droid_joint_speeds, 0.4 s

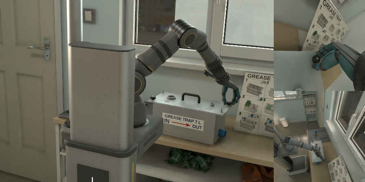R joints 55 43 35 91 -71 33 70, 530 -291 168, -1 1 -100, 65 -76 -1, 28, tips 11 18 105, 18 60 105, 3 58 105. Torso joints 575. Base. Camera -1175 -561 692, 88 38 -28, 40 -91 3

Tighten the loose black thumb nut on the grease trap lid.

[0.90, 0.92, 1.23, -0.37, 0.61, 0.32, -2.98, 0.64, 0.002, -0.001, 0.000, 0.000, 0.000, 0.000, 0.000, 0.004, 0.000, 0.000, 0.000, 0.000, 0.000]
